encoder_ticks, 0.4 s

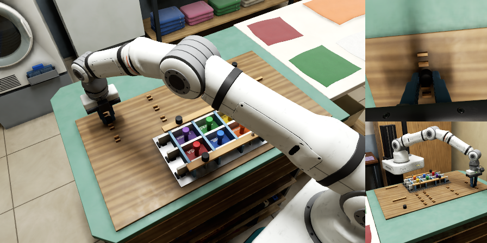R joints -16 68 50 0 62 28, 765 201 28, 1 0 -100, -21 -98 0, 21. Torso joints 564. Base. Camera 119 373 719, 51 -39 -77, -65 -76 -5
1866,2822,2612,2047,2750,2369,21,564,0,0,2048

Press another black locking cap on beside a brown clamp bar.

1866,2798,2614,2047,2773,2369,10,564,0,0,2048
